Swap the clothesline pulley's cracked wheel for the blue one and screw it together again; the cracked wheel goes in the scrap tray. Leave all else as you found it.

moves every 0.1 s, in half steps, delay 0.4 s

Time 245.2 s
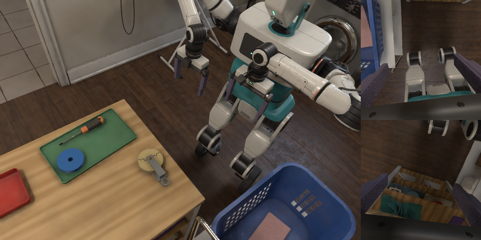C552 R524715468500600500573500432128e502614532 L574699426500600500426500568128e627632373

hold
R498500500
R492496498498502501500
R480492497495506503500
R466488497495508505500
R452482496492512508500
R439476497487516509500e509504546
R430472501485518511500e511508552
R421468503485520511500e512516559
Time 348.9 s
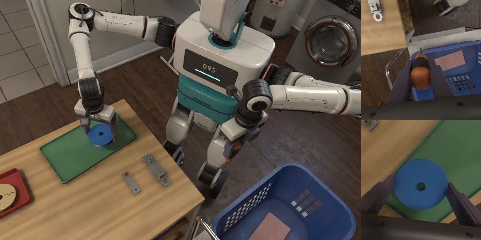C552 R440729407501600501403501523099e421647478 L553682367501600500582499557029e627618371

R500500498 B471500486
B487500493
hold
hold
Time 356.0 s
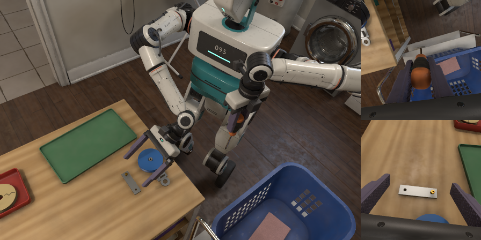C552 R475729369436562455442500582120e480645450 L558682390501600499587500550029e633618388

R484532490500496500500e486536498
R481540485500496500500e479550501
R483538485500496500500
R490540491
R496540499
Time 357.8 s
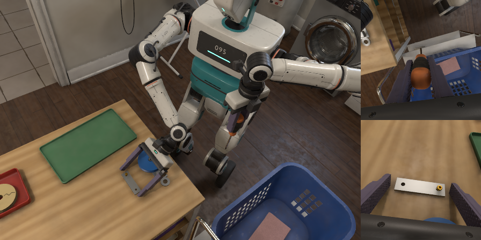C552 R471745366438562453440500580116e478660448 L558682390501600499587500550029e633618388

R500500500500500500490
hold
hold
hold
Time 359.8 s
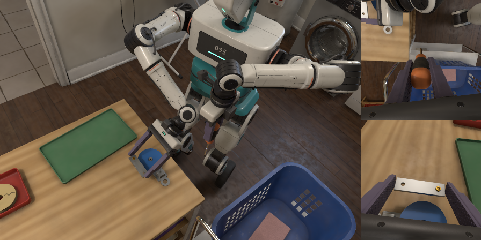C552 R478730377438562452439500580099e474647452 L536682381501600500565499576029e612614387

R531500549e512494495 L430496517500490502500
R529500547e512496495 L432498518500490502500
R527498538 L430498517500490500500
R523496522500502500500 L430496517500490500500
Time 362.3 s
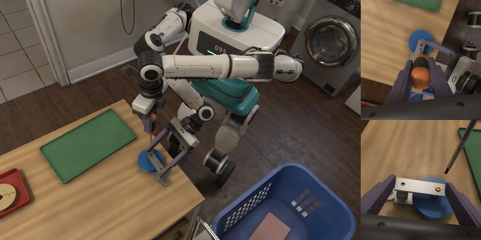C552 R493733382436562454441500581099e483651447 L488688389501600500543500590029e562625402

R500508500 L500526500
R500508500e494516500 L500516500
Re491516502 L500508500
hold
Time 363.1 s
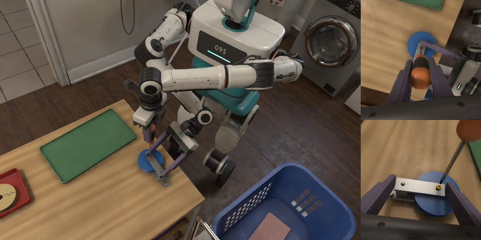C552 R493738382436562453441500581099e483655446 L488701389500600499544501590029e562628398

hold
L498498500
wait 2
L502508500500502498500
L503516503
L504522501
L502522500500504500500
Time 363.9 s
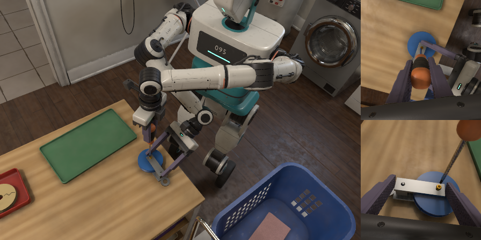C552 R493738382436562453441500581099e483655446 L488701389500600499544501590029e562628398

R500502500 L500520500500530500500
L500520500500562498500e500510494
L500520498502590499500e502514490
L500520498502610500500
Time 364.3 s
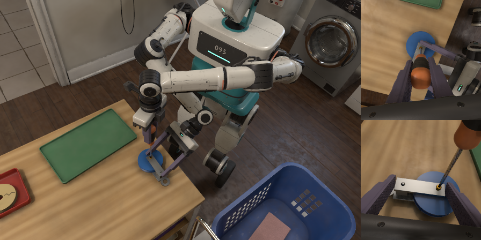C552 R493738382436562453441500581099e483655446 L488703390501600499545500589029e562629398

L498520500500618500500
L498520500500620500500
L498518500500618500500
L499518498502618500500
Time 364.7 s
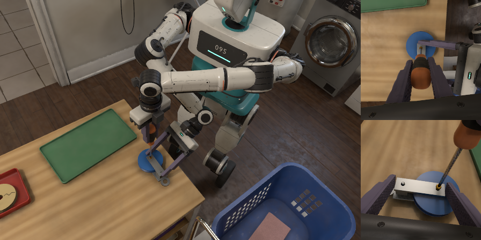C552 R493738382436561453441500581099e483655446 L488703390500600499578500563029e562630397

L499518498502620500500
L498518500502620500500
L498518500500620500500
L496518499502618500500
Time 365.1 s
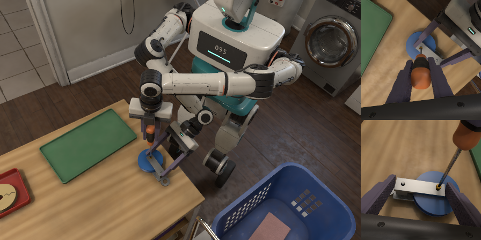C552 R493738382436561453441500581099e483655446 L488704390500600499598500479029e563633394

L498518500502618500500e505516489
L498518501501620502500e505512489
L498518501501620502500
L498518501502620500500
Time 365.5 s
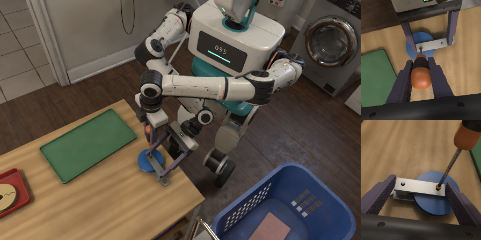C552 R493738382436561453441500581099e483655446 L488704390500600499545499411029e563637392

L498518501502620500500
L498518501504618501500
L498518500504618501500
L498518501504620499500
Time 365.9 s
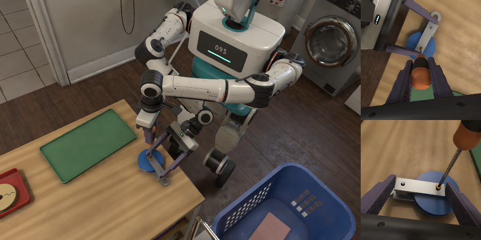C552 R493738382436561453441500581099e483655446 L488704390500600499458499409029e563639391

L498518501502620499500
L500518502502616500500
L500518502504600501500
L500518500504578499500
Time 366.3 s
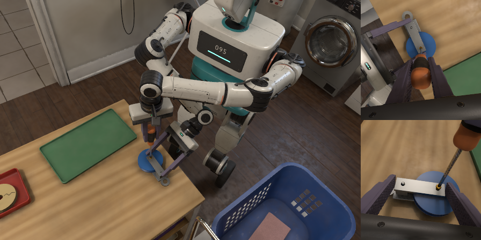C552 R493738382436561453441500581099e483655446 L488704390500600500403500475029e563642390

L498518501502546499500
hold
hold
hold
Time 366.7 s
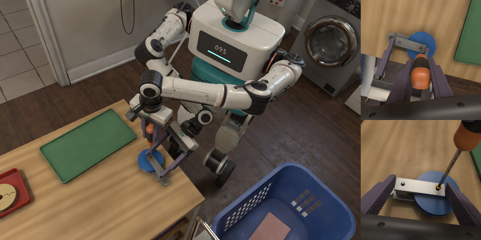C552 R493738382436561454441500581099e483655446 L488704390500600499417501556029e563644390

L500504502502490500500
L500492500502474500500
L500490500502450500500
L500492502501424502500e504486501
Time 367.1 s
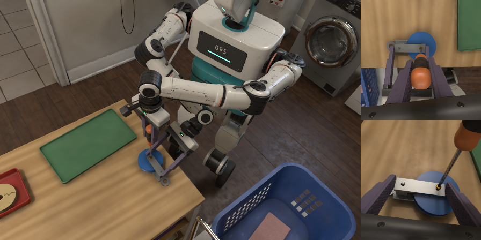C552 R493738382436561453441500581099e483655446 L488704390501600499430501571029e562644390

L500498502500404502500e504486501
L500500498500390500500
L500500498502384500500
L500500500500382500500
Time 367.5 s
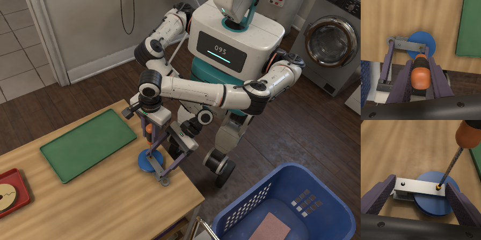C552 R493738382436562453441500581099e483655446 L488703390501600500416500555029e562643390

L500500500500382500500
L498500500500384500500
L499500498500384500500e502482507
L500500500500382502500
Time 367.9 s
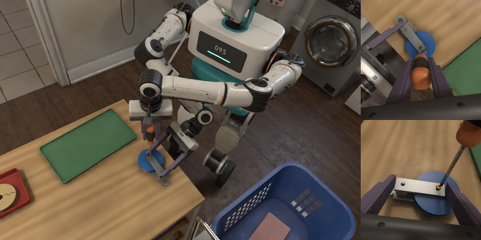C552 R493738382436562453441500581099e483655446 L488702390500600501402500478029e563641391

L500500500500382500500
L500500500500382500500
L500500500500382500500
L500500500500384500500
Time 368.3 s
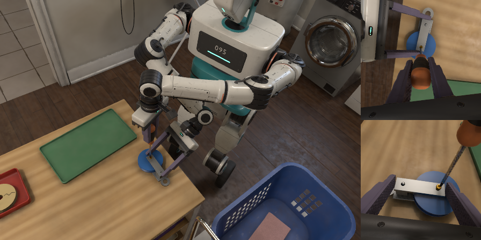C552 R493738382436562453441500581099e483655446 L488702390500600501456500410029e563639392

L500500498500384500500
L500500500500382500500
L500500500500382500500
L500500500500382500500
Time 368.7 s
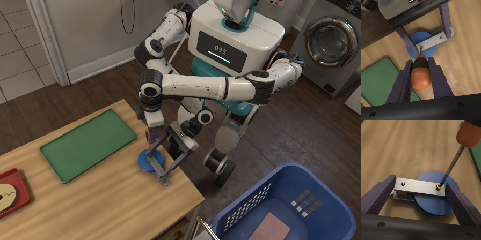C552 R493738382436562453441500581099e483655446 L488703390499600500543500410029e564636393

L500500498500382500500e497480514
L500498498500386500500
L500498500500396500500
L500500502500414500500
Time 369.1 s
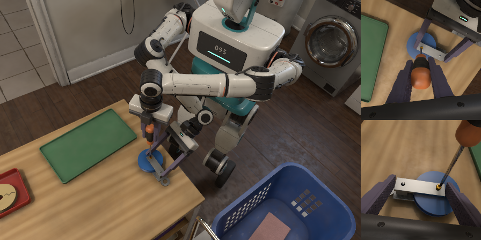C552 R493738382436562453441500581099e483655446 L488703390500600500597500477029e563633394

L500500500500450500500
hold
hold
L500500500500500498500
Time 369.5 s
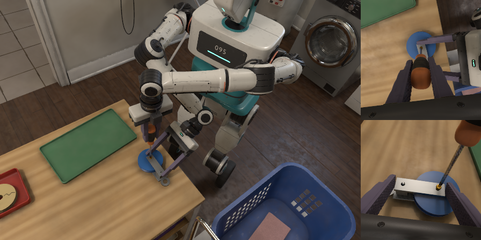C552 R493738382436562453441500581099e483655446 L488702390500600500581500558029e563630397

hold
L500500500500500500500
L500500500
hold
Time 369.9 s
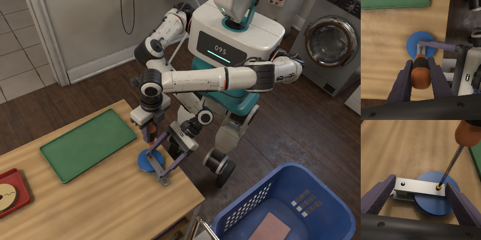C552 R493738382436562453441500581099e483655446 L488702390500600499567500575029e563629397

hold
L498502500
L498506500
L498512500
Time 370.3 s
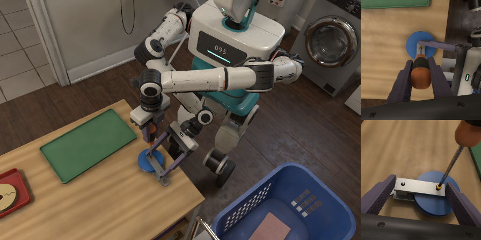C552 R493738382436562453441500581099e483655446 L488702390500600500566500575029e562629397

L500516500500506500500
L498514500500542500500
L498512500500580500500
L498514500502604500500
L498514500501614502500
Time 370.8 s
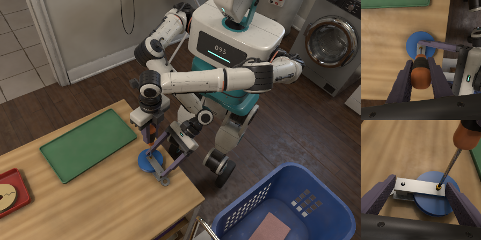C552 R493738382436562453441500581099e483655446 L488704390501600500567500575029e562630397

L498514500501618502500
L498514500502620500500
L496514499502620500500
L498514500501620502500
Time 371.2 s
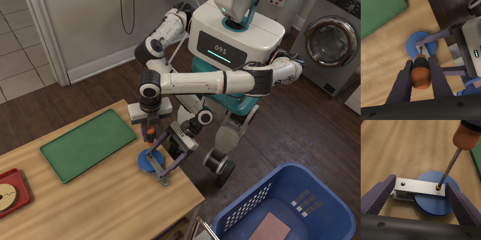C552 R493738382436561453441500581099e483655446 L488704390501600499598499522029e562632396

L498514500501618502500e507512487
L498514500501618502500
L496514499502620500500
L496514499502620500500
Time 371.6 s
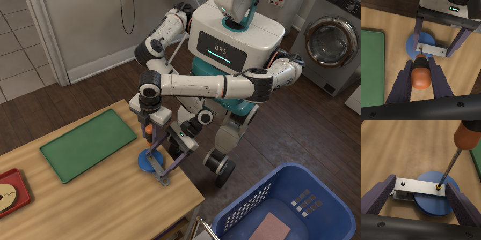C552 R493738382436561453441500581099e483655446 L488704390501600499578499437029e562635394

L498514501501618502500
L498514501501618502500
L496514501502620500500
L496514501502620500500
